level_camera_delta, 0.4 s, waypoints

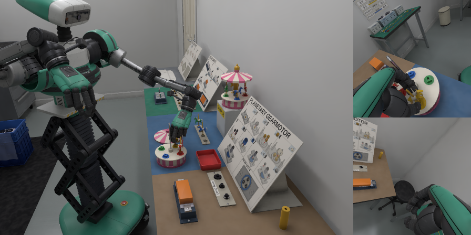R -271 302 695, -1 100 0, 79 1 -61, 13, tips 15 33 124, 24 61 126, 6 61 125, -10 40 66, -21 39 60. L -34 620 1092, -17 98 8, 40 0 92, 21, tips 15 -28 125, 23 -64 125, 6 -65 125, -10 -41 65, -22 -39 59. Base. Camera 1512, -2 43 90, 100 4 0

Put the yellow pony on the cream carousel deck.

R500500500500500500499t500500500m500500500r500500500l500500500 L508439509500497500501t500501500i501499500m500500500r500501501l500500500 B500500500
